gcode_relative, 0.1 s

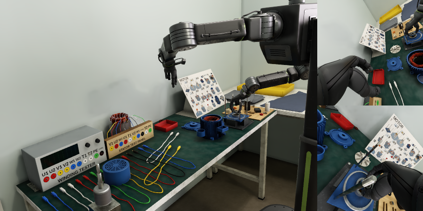R 444 -88 88, 0 0 -100, 99 13 0, 29, tips 13 18 104, 20 59 105, 5 59 105, -8 35 47, -18 34 43. L 510 323 322, -1 0 -100, -75 66 0, 45, tips 13 -11 104, 20 -68 105, 5 -68 105, -8 -34 55, -18 -33 50. Base. Camera -596 1105 627, 82 -50 -29, -54 -84 -8

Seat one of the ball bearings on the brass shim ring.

T1 G91 G1 X-0.1 Y0.0 Z-1.9 A0.0 B0.0 C0.0 S14.1
T2 G91 G1 X0.0 Y0.0 Z0.0 A0.0 B0.0 C0.0 S45.0
